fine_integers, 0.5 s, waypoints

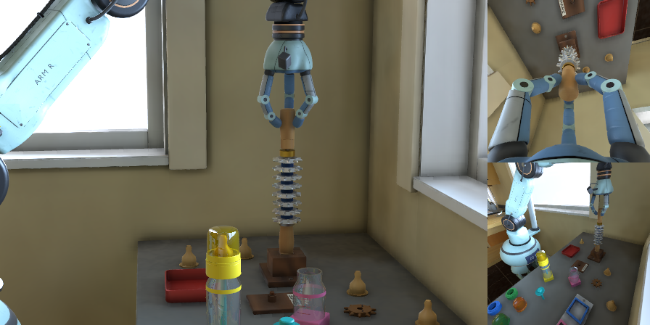R 533 164 1090, 0 1 -100, -61 80 0, 24, tips 0 -21 146, 18 9 146, -17 10 146. Camera 77 -1182 1261, 26 95 -18, 96 -27 0
53349,16399,109020,-10047,29731,95,2447,0,-2100,14563,1819,947,14605,-1654,975,14617

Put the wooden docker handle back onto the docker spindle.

53343,16418,109008,7732,30386,21,1015,0,-1122,14101,488,282,14017,-366,199,13956
